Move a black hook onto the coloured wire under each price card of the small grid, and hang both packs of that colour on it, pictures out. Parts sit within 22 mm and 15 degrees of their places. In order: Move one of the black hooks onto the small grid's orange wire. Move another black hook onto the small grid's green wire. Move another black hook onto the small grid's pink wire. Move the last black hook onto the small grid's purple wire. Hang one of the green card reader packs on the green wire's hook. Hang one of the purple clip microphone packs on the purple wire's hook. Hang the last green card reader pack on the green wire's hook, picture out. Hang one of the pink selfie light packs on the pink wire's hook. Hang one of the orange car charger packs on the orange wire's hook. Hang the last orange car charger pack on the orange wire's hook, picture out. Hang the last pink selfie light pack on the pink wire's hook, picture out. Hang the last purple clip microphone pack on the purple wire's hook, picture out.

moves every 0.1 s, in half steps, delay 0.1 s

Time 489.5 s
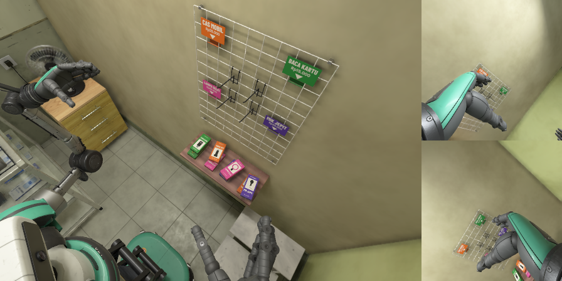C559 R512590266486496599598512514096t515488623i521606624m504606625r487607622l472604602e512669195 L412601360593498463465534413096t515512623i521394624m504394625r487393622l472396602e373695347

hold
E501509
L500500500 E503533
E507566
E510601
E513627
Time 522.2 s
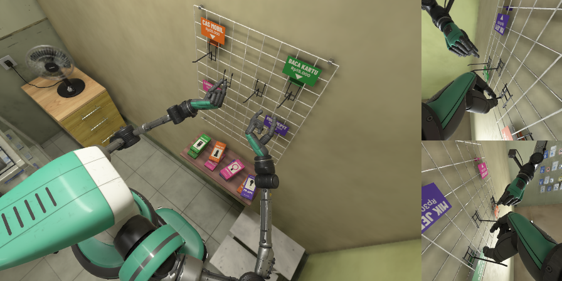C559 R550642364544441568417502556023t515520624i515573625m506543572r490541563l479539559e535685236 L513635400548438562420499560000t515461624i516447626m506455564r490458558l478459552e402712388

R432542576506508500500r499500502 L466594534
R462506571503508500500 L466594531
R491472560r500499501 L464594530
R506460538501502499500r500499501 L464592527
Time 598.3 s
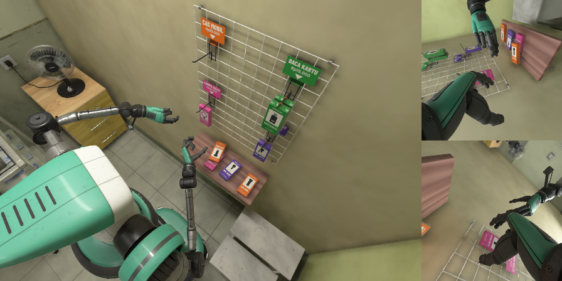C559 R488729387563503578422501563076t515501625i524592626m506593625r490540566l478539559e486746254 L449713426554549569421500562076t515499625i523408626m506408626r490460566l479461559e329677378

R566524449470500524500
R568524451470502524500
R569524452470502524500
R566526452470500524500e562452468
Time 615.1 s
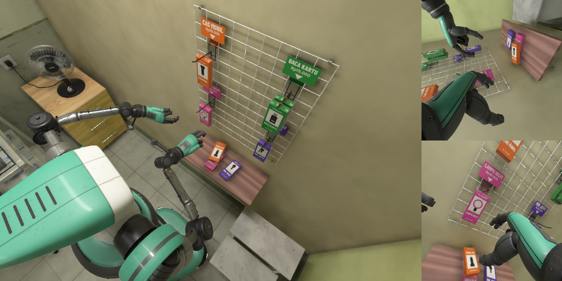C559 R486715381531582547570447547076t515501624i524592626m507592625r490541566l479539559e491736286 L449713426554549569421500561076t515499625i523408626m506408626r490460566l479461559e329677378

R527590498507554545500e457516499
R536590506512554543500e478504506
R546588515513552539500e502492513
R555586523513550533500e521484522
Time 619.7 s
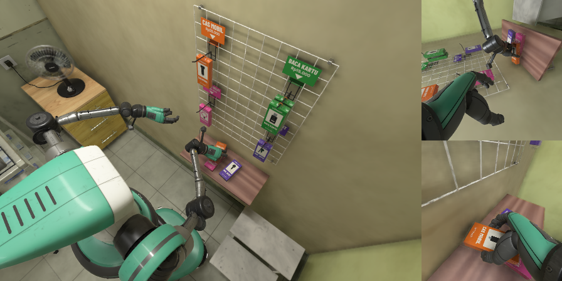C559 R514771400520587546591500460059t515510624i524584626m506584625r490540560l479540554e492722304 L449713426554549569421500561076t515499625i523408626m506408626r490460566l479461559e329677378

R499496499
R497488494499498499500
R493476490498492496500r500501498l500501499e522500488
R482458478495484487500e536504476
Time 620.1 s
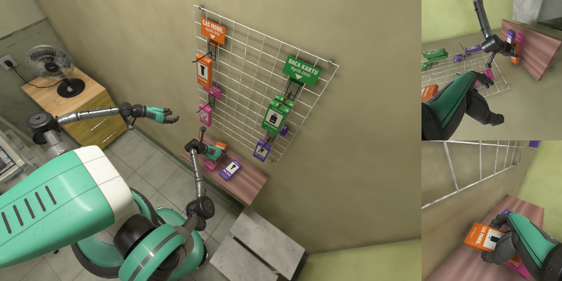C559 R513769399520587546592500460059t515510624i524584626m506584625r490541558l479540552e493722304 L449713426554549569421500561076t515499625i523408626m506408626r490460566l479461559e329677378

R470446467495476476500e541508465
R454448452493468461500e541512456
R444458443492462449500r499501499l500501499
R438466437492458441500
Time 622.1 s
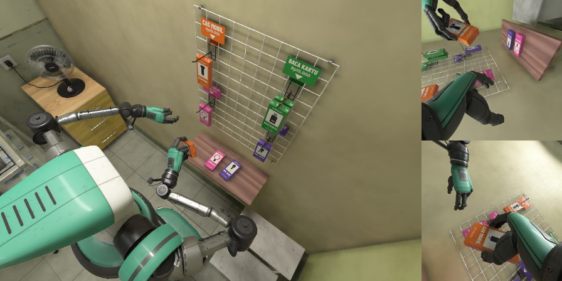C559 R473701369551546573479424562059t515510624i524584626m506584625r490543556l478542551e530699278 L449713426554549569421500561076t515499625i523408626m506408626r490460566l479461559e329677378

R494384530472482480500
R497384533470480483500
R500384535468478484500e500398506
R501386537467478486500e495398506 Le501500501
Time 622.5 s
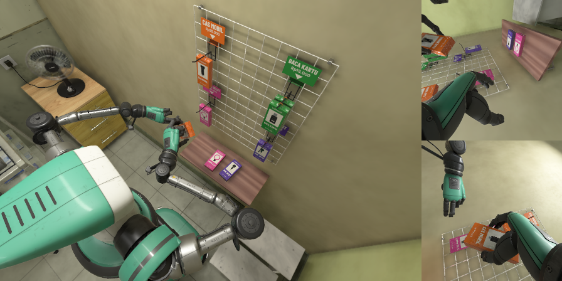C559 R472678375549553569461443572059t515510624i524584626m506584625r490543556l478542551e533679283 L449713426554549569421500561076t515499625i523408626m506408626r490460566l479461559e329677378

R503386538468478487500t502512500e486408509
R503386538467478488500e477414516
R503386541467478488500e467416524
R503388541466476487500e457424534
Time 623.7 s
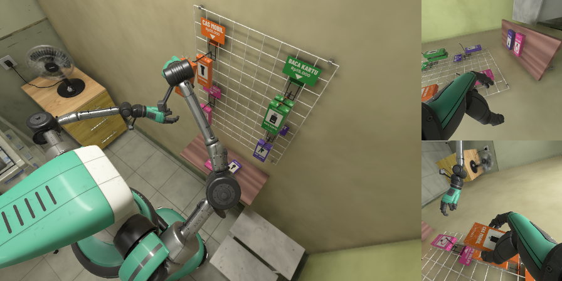C559 R478631396537580548421499562059t515510625i524584626m506584625r490543556l478542551e511640299 L449713426554549569421500561076t515499625i523408626m506408626r490460566l479461559e329677378

hold
hold
R504508504501498499500
R507514507501496499500
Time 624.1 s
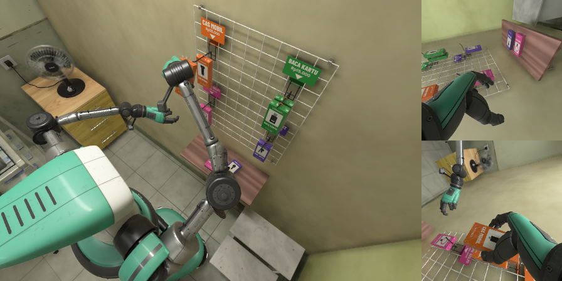C559 R478631396538579548422500562059t515510625i524584626m506584625r490543556l478542551e511640299 L449713426554549569421500561076t515499625i523408626m506408626r490460566l479461559e329677378

R510516510501496499500
R513514512
R515514514501498499500
R513512515
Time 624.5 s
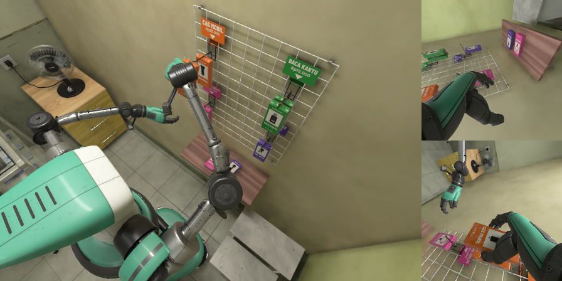C559 R480634398537578550420500560059t515510625i524584626m506584625r490543556l478542551e512642300 L449713426554549569421500561076t515499625i523408626m506408626r490460566l479461559e329677378

R510512515
R510512515501500499500
R513510515507500495500
R513510515511500491500
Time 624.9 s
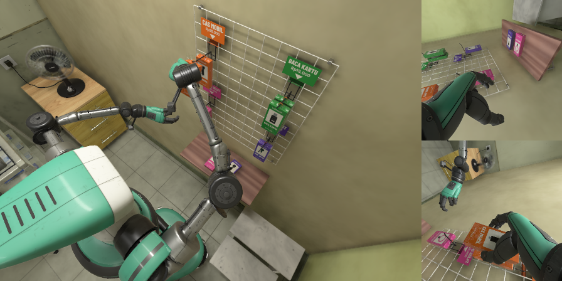C559 R482637401538578551420500560059t515510625i524584626m506584625r490543556l478542551e512644301 L449713426554549569421500561076t515499625i523408626m506408626r490460566l479461559e329677378

R515510516515500490500
R513510518518500487500
R516508521521500484500
R519508523522500482500
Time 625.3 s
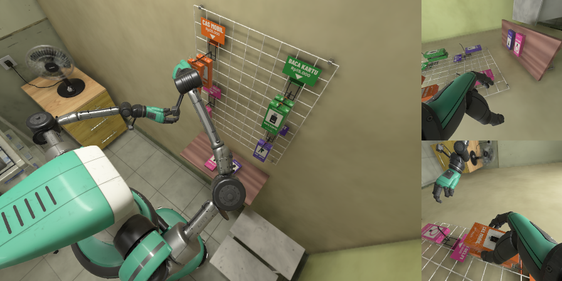C559 R485639405544568559420500560059t515510625i524584626m506584625r490543556l478542551e515646300 L449713426554549569421500561076t515499625i523408626m506408626r490460566l479461559e329677378

R522510526522500482500
R521510525521500484500e514512491
R515510519514500488500
R507508510507500495500
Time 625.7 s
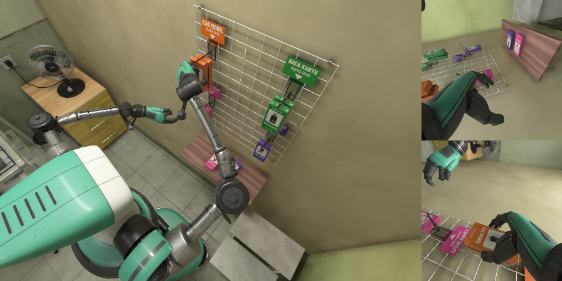C559 R490640410551553567420501560059t515510625i524584626m506584625r490543556l478542551e518650298 L449713426554549569421500561076t515499625i523408626m506408626r490460566l479461559e329677378

R503506503
hold
hold
hold
hold
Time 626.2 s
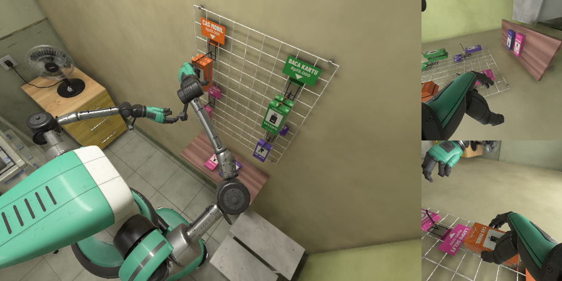C559 R491641411552552568420500560059t515510625i524584626m506584625r490543556l478542551e519651298 L449713426554549569421500561076t515499625i523408626m506408626r490460566l479461559e329677378

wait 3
Rt500506500i500497500m500497500
Rt499500500i500499500m500499500
Rt500499500i500501500m500501500
Rt500499500i500502500m500502500
Rt500499500i500503500m500503500
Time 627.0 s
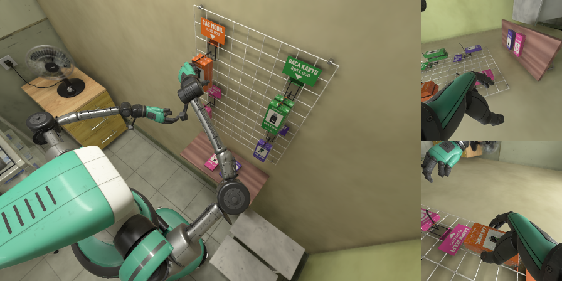C559 R491641411552552568420500560061t515508625i524584626m506584626r490543556l478542551e519650298 L449713426554549569421500561076t515499625i523408626m506408626r490460566l479461559e329677378

Rt500498500i500503500m500503500
Rt500493500i500507500m500506500r500499504l500499503
Ri500505500
Rr500498507l501498506
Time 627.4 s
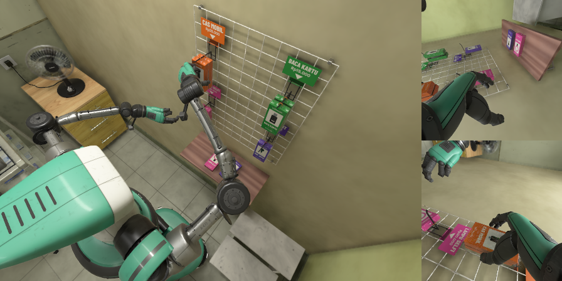C559 R491641411552552568420500560072t515504625i524591626m507590626r490542558l478541552e519650298 L449713426554549569421500561076t515499625i523408626m506408626r490460566l479461559e329677378

Rl501499504
R497496494r500501503l500500503
R491490486r500500502l500500502
R479492472499500501500r500500502
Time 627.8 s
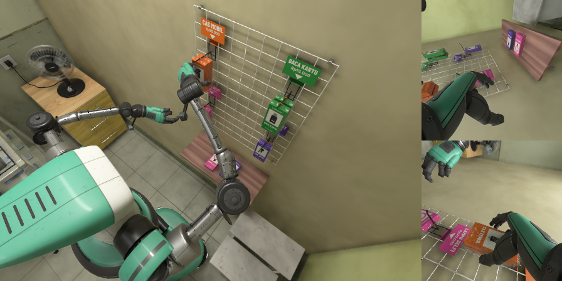C559 R490641411552552568420500560076t515501625i524592626m507592626r490541563l478540557e519650298 L449713426554549569421500561076t515499625i523408626m506408626r490460566l479461559e329677378

R466504457496500502500
R458532448493502505500l501500501
R458564445489502509500r500499501
R471592452485500510500e527528476
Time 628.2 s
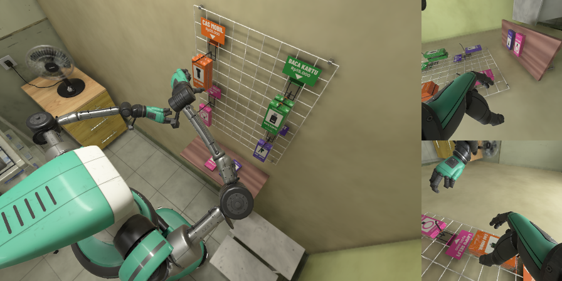C559 R483644402551555567420500561076t515501625i524592626m507592626r490541565l478540559e521650295 L449713426554549569421500561076t515499625i523408626m506408626r490460566l479461559e329677378

R487604461485500510500l500499501e530536473
R503610470486502512500e530544473
R513612477488502510500
R521612481488500510500
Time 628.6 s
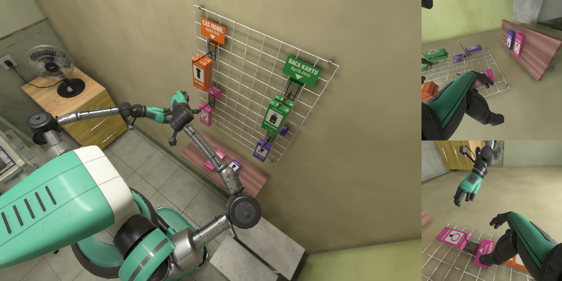C559 R481665394547564561421500561076t515501625i524592626m507592626r490540566l478539560e527657289 L449713426554549569421500561076t515499625i523408626m506408626r490460566l479461559e329677378

R523612484488500510500
R525612485488500510500
R523612484486502509500e516548474
R523612484488502508500e513544474
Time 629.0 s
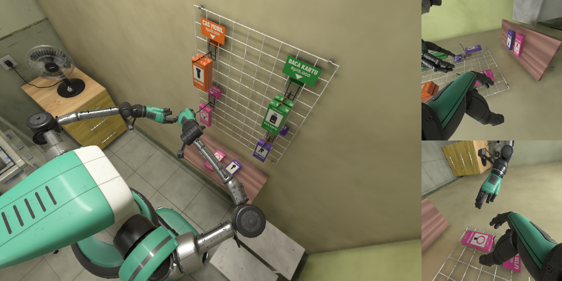C559 R485689390542572555421500561076t515501625i524592626m507592626r490540566l478539560e532669284 L449713426554549569421500561076t515499625i523408626m506408626r490460566l479461559e329677378

R523612484489502509500e510546474
R523614484488500510500e510548471
R523610484488500510500
R526612483489502509500
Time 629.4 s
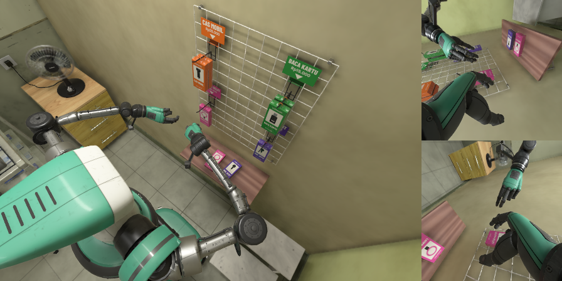C559 R489712386538579548421500562076t515501625i524592626m507592626r490540566l478539560e534678279 L449713426554549569421500561076t515499625i523408626m506408626r490460566l479461559e329677378

R525610485489502509500
R526610486489500509500
R528608488489500509500
R531606490489500509500e497532489
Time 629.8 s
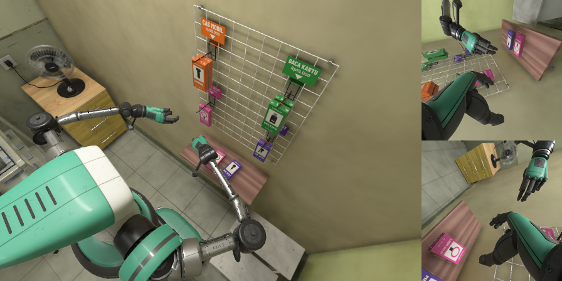C559 R494732384533584542422500562076t515501625i524592626m507592626r490540566l478539560e535688274 L449713426554549569421500561076t515499625i523408626m506408626r490460566l479461559e329677378

R532604492490502507500e494530495
R532598495492502509500e493530499
R531588496493500507500
R528570499495500506500
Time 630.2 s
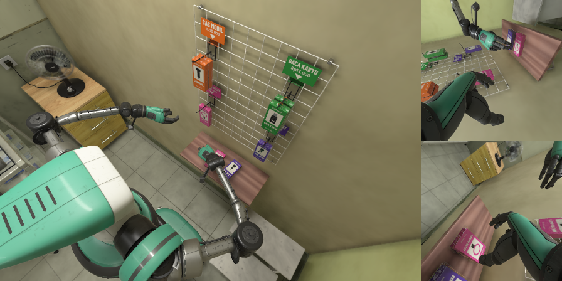C559 R500756381528589535422499563076t515501625i524592626m507592626r490540566l478539560e533695273 L449713426554549569421500561076t515499625i523408626m506408626r490460566l479461559e329677378

R520548499
R510526498497500500500
hold
R500500500500500500500
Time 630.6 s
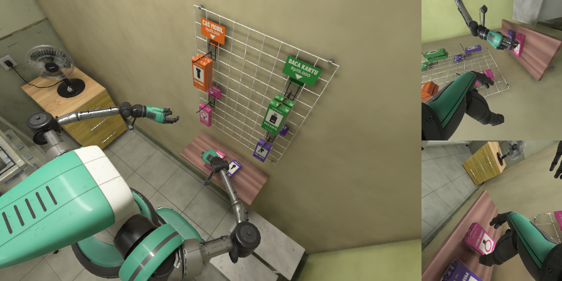C559 R504765381526591533422500563076t515501625i524592626m507592626r490540566l478539560e532699273 L449713426554549569421500561076t515499625i523408626m506408626r490460566l479461559e328678378

hold
hold
R502504504
R500512508
R502526513501498501500
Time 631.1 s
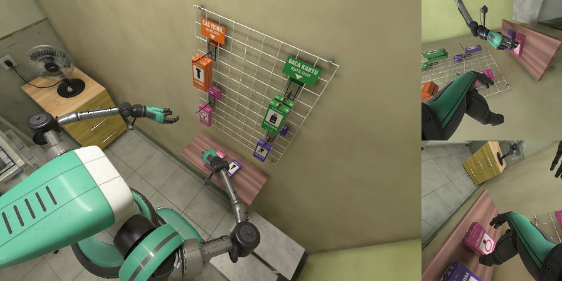C559 R504766382526591533422499563076t515501625i524592626m507592626r490540566l478539560e532699273 L449713426554549569421500561076t515499625i523408626m506408626r490460566l479461559e328678378

R506536517
R509540517
R510536515
R509528511
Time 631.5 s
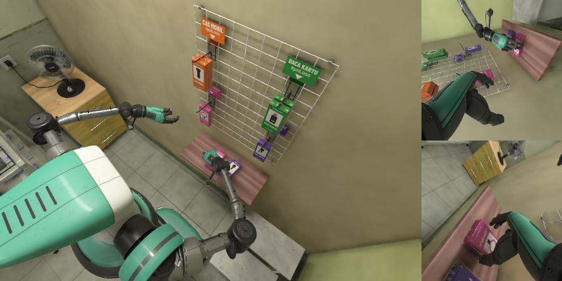C559 R505773385525591534422499562076t515501625i524592626m507592626r490540566l478539560e530702277 L449713426554549569421500561076t515499625i523408626m506408626r490460566l479461559e328678378

R505520507
R502508504
hold
hold
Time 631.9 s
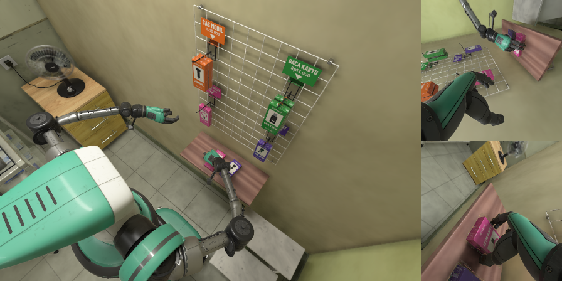C559 R506776386525591534422499562076t515501625i524592626m507592626r490540566l478539560e528705279 L449713426554549569421500561076t515499625i523408626m506408626r490460566l479461559e329678378

R501500499
Rt500502500i499498500m500497500
Rt500504500i499496500m500495500
hold
Rt500504500i500496500m500495500
Rt500504500i500496500m500495500
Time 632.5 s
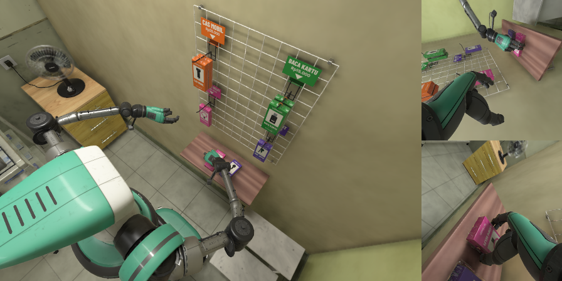C559 R506777386525591534422499562070t515504625i523589626m507588626r490540566l478539560e528705278 L449713426554549569421500561076t515499625i523408626m506408626r490460566l479461559e329678378

Ri500496500m500495500
Rt500504500i500496500m500495500
Rt500499500i500496500m500500499
Ri500496500
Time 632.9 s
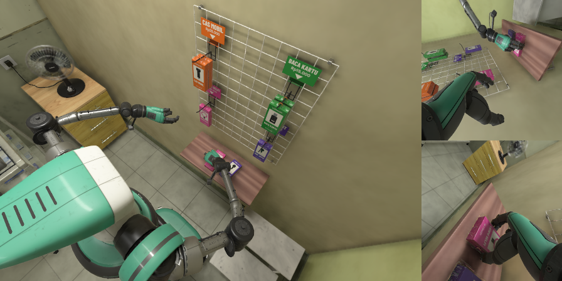C559 R506777386525591534422499562062t515507625i523584626m507583626r490540566l478539560e528705278 L449713426554549569421500561076t515499625i523408626m506408626r490460566l479461559e329678378

Rt500501500i501500500m500499500
Rt500507500i500499500m500496500r500500499l501501499
Rt501512500i500497500m500494500r500500497l501500497
Rt501513499i499495499m500494499l501500497
Rr500500497l501500497
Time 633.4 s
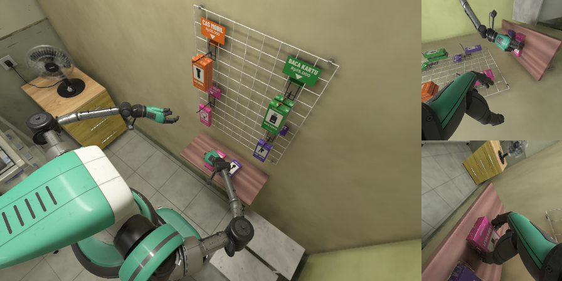C559 R506777386525591534422499562060t515507625i524583626m507582625r490540565l479539559e528705278 L449713426554549569421500561076t515499625i523408626m506408626r490460566l479461559e329678378

Ri499494500m500493499r500500497l501501497
hold
Ri500494500r500500497l500500498
Rt500512500r500501497l500500498
hold
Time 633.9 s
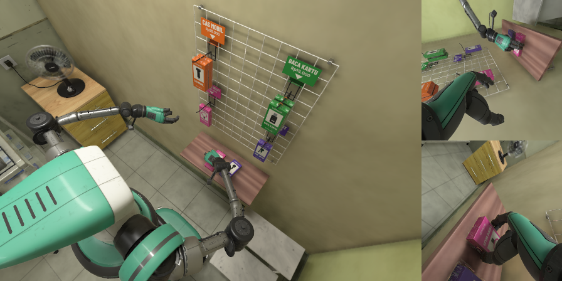C559 R506777386525591534422499562059t516508624i523582626m507582625r490540560l479540554e528705278 L449713426554549569421500561076t515499625i523408626m506408626r490460566l479461559e329678378

R500498500
R499488499501498499500r500501498l500501498
R496474496503500497500e510482493
R488452492508500494500
R478434488512500490500r500501499l500501499
